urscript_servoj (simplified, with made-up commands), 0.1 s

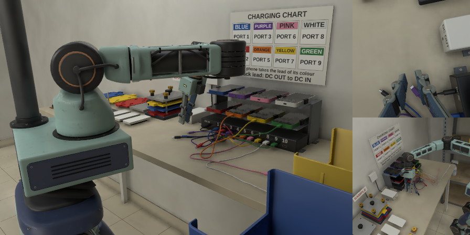R joints 17 90 89 90 -80 75 -38, 495 330 62, -9 27 -96, 94 33 0, 20. Torso joints 387. Base. Camera -117 -689 417, 47 84 -28, 87 -50 -3
servoj([0.2935, 1.5782, 1.5487, 1.5652, -1.4031, 1.3110, -0.6588])
rq_move(217)
set_torso([0.387])
set_base([0.000, 0.000, 0.0000])

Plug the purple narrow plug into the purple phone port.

servoj([0.2919, 1.5772, 1.5472, 1.5562, -1.3982, 1.3194, -0.6969])
